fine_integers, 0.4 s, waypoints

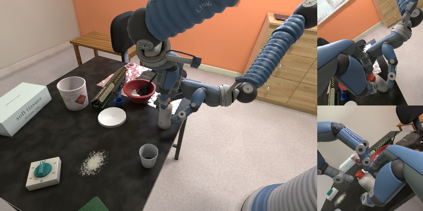R 817 137 83, 44 82 -36, 88 -47 1, 80, tips 26 21 198, 37 127 200, 7 128 200, -22 129 194. L 819 147 152, 0 0 -100, -13 99 0, 45, tips 27 -39 198, 37 -110 199, 7 -111 199, -22 -111 194. Camera 626 638 551, 32 -70 -64, -89 -46 5
81706,13715,8276,-18850,-11430,-12998,8038,2639,2130,19831,3666,12728,20021,728,12788,19951,-2195,12852,19357,81866,14724,15190,-2071,31338,-33,4537,2662,-3913,19810,3727,-11010,19934,696,-11071,19919,-2194,-11104,19356

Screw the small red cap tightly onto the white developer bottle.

79565,9416,10671,-18835,-11427,-12985,8052,2650,2148,19833,3661,12757,20022,735,12720,19962,-2191,12886,19359,81264,16833,20942,-2070,31358,-31,4502,2695,-3880,19831,3729,-10987,19936,698,-11046,19912,-2190,-11114,19352
